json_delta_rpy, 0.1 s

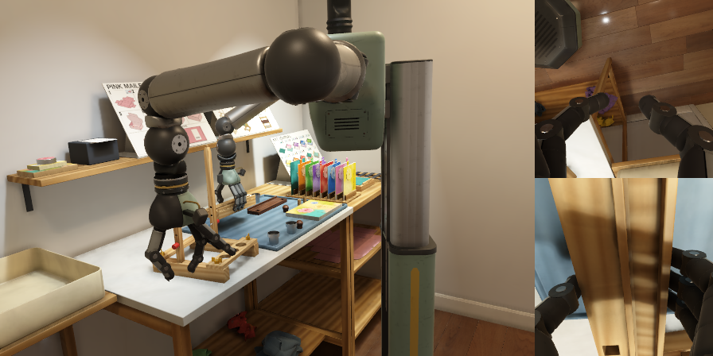R 478 -463 98, 1 0 -100, -88 47 -1, 70, tips 0 -46 144, 23 41 147, 0 41 147, -23 41 147. L 375 441 236, 0 -1 -100, 70 71 0, 28, tips 0 24 145, 23 -101 131, 0 -22 146, -23 -100 131. Base. Camera 109 1160 560, 13 -97 -21, -99 -12 -6

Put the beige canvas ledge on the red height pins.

{"right": {"position": {"x": -0.3, "y": 5.2, "z": 23.2}, "grip": 0.44}, "left": {"grip": 0.23}}
